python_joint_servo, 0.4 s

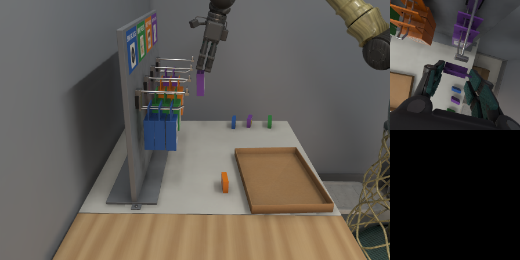R joints 164 44 7 106 -62 -60 60, 696 -512 256, 20 -15 -97, -61 -79 0, 55. Torso joints 555. Camera 1418 490 522, -52 -76 -38, -83 56 -1
arm.servo_j([2.870, 0.768, 0.114, 1.845, -1.083, -1.051, 1.047])
arm.gripper.move(0.055)
torso.move(0.555)

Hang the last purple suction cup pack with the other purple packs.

arm.servo_j([2.849, 0.758, 0.119, 1.832, -1.092, -1.048, 1.029])
arm.gripper.move(0.053)
